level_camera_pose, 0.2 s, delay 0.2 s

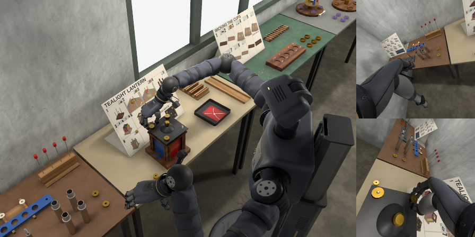R -122 1098 1070, 0 100 1, -91 0 -43, 17, tips 15 31 124, 24 63 126, 6 62 125, -10 40 60, -21 40 54. L -94 939 570, 0 100 0, 97 0 -26, 96, tips 15 12 123, 21 -106 124, 4 -106 125, -13 -107 122, -28 -104 102. Base. Camera 1287, 0 70 71, 100 0 0
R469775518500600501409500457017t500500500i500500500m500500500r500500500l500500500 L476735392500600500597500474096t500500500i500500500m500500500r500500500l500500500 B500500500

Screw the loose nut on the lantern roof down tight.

R469775518501600500405501531002t502513496i498491498m500495498r500501497l500501498 L476735393
